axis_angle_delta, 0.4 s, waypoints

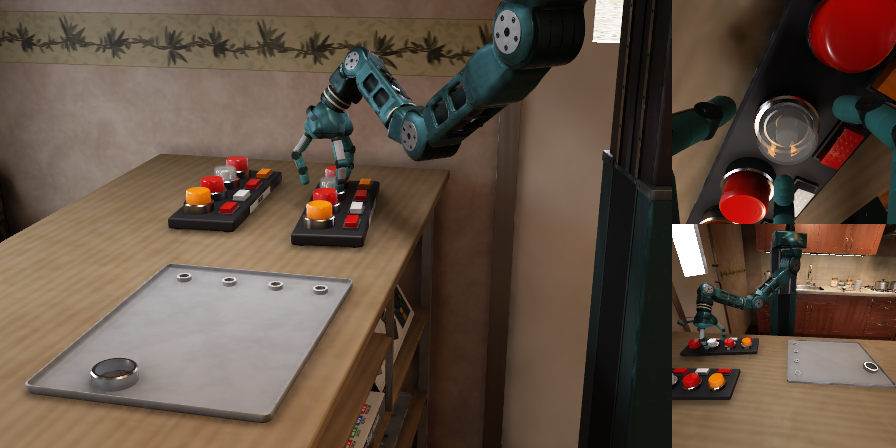R 377 -490 908, -1 -2 -100, -98 18 0, 84, tips 0 -50 153, 44 25 152, -44 26 152. Base. Camera 390 1317 1405, -1 -95 -31, -100 2 -1

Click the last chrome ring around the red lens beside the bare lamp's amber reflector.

position: 1.8 4.8 4.3; rotation: 0.83 -0.45 -0.34 0.9; gripper: 9.5; thumb: 0.0 -0.6 0.0; index: 0.5 0.2 0.0; middle: -0.5 0.3 0.0
base: -0.1 0.0 0.0
